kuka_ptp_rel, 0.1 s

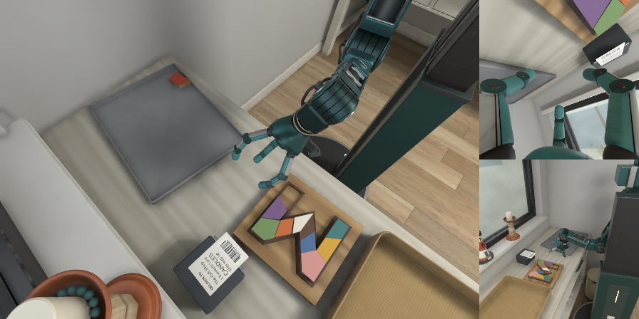R joints -91 13 98 -24 -110 1, 170 461 133, 38 64 -67, -14 76 64, 88, tips 0 -52 153, 45 26 153, -45 26 153. Torso joints 760. Base. Camera 48 712 677, 26 -40 -88, -84 -55 0

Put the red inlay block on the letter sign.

PTP_REL {A1 3.72, A2 0.19, A3 1.60, A4 5.44, A5 -0.08, A6 5.13}
GRIP(88.1)
